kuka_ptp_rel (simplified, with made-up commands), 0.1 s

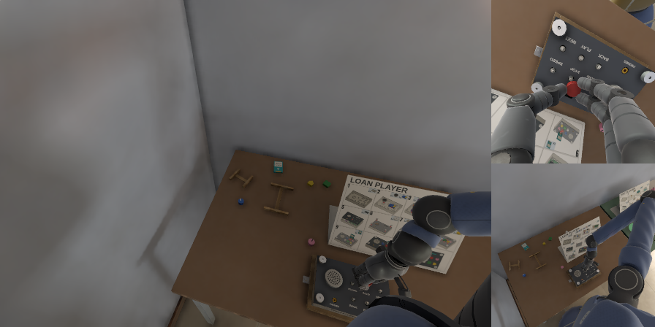R joints 74 90 -123 138 -52 -34 43, 271 -467 101, 0 1 -100, 12 99 1, 16, tips 0 -22 176, 15 17 178, -15 16 177. Torso joints 907. Base. Camera 128 -28 922, 66 -15 -74, -23 -97 -1

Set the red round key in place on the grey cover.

PTP_REL {A1 -0.36, A2 0.32, A3 -0.26, A4 -0.08, A5 0.86, A6 -0.31, A7 -1.01}
GRIP(1.4)
